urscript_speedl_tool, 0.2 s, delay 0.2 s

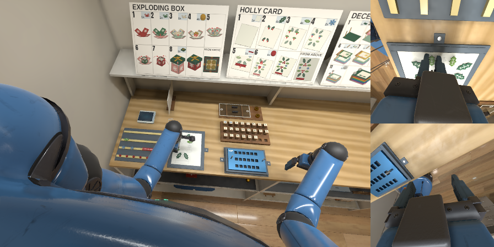R 529 802 241, 0 100 0, 92 0 -39, 94. L -52 903 398, 0 100 0, 24 0 97, 18. Base. Head 23 58. Camera 919, 0 85 53, 100 0 0

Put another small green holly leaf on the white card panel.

speedl(in_tool([0.000, 0.000, 0.000, 0.00, 0.00, 0.00]), a=5) # right
rq_move(0) # right
speedl(in_tool([0.000, 0.000, 0.000, 0.00, 0.00, 0.00]), a=5) # left
rq_move(165) # left
set_base([0.000, 0.000, 0.00])
set_head([0.00, 0.00])
